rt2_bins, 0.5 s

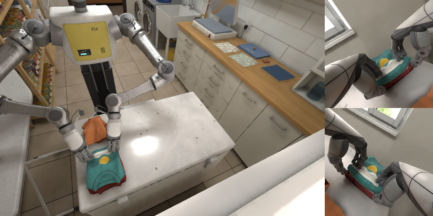R 646 -151 78, 15 17 -97, 97 18 18, 33, tips 15 26 134, 25 76 135, 6 75 135, -11 73 131. L 647 -41 79, 15 -17 -97, -97 17 -18, 33, tips 15 -26 134, 25 -75 135, 7 -75 135, -11 -74 131. Base. Camera 1083 -18 829, -58 33 -74, 41 91 9

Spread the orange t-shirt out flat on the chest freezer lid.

0 115 127 130 129 178 128 180 128 128 128 128 128 128 128 128 128 128 128 128 115 129 130 127 177 128 180 128 128 128 128 129 128 128 128 128 128 128 128 128 128 128
